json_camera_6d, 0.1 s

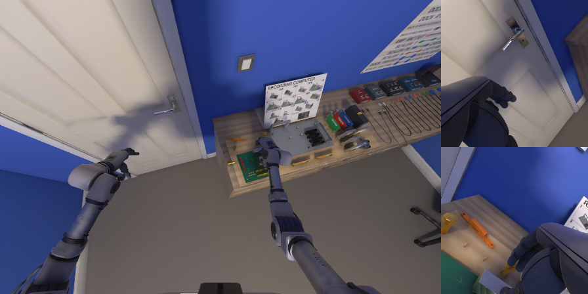R 246 3 923, -5 23 97, -26 -94 21, 31, tips 15 24 124, 22 69 125, 5 70 125, -13 70 122, -33 71 109. L -424 85 707, 0 41 91, 0 91 -41, 96, tips 15 12 123, 26 -105 124, 5 -106 125, -16 -106 122, -40 -102 103. Base. Head 0 66. Camera 926, 0 -41 -91
{"right": {"position": [0.246, 0.003, 0.923], "rotation": [-0.965, 0.241, -0.106, -0.259, -0.942, 0.212], "gripper": 0.031, "thumb": [0.015, 0.024, 0.124], "index": [0.022, 0.069, 0.125], "middle": [0.005, 0.070, 0.125], "ring": [-0.013, 0.070, 0.122], "little": [-0.033, 0.071, 0.109]}, "left": {"position": [-0.424, 0.085, 0.707], "rotation": [1.000, 0.002, -0.001, -0.002, 0.912, -0.410], "gripper": 0.096, "thumb": [0.015, 0.012, 0.123], "index": [0.026, -0.105, 0.124], "middle": [0.005, -0.106, 0.125], "ring": [-0.016, -0.106, 0.122], "little": [-0.040, -0.102, 0.103]}, "base": [0.000, 0.000, 0.000], "head": [0.002, 1.148]}

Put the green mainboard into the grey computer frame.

{"right": {"position": [0.247, 0.010, 0.939], "rotation": [-0.962, 0.249, -0.109, -0.267, -0.940, 0.211], "gripper": 0.031, "thumb": [0.015, 0.024, 0.124], "index": [0.022, 0.070, 0.125], "middle": [0.005, 0.070, 0.125], "ring": [-0.013, 0.070, 0.122], "little": [-0.033, 0.071, 0.109]}, "left": {"position": [-0.424, 0.085, 0.707], "rotation": [1.000, 0.002, -0.001, -0.002, 0.912, -0.410], "gripper": 0.096, "thumb": [0.015, 0.012, 0.123], "index": [0.026, -0.105, 0.124], "middle": [0.005, -0.106, 0.125], "ring": [-0.016, -0.106, 0.122], "little": [-0.040, -0.102, 0.103]}, "base": [0.000, 0.000, 0.000], "head": [0.002, 1.148]}
